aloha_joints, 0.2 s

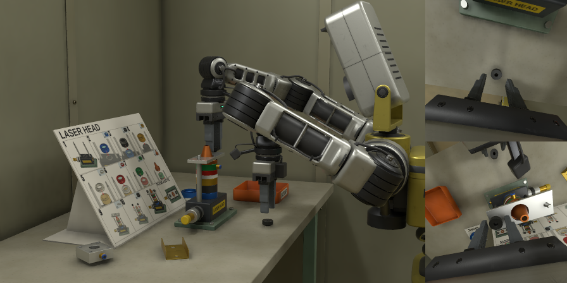R joints 118 10 -93 61 -66 105 -119, 491 -42 190, -1 0 -100, 12 99 0, 37. L joints 121 17 -105 113 117 -75 85, 326 11 52, -1 0 -100, -5 -100 0, 42. Torso joints 229. Base. Camera -50 1498 441, 33 -93 -14, -94 -33 0
[2.118, 0.293, -1.840, 1.968, 2.037, -1.303, 1.484, 0.38, 2.053, 0.176, -1.623, 1.073, -1.158, 1.825, -2.079, 0.33, 0.229, 0.000, 0.000, 0.000]

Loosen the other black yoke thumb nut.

[2.119, 0.294, -1.839, 1.968, 2.038, -1.304, 1.484, 0.38, 2.081, 0.175, -1.673, 1.073, -1.113, 1.800, -1.607, 0.33, 0.229, 0.000, 0.000, 0.000]
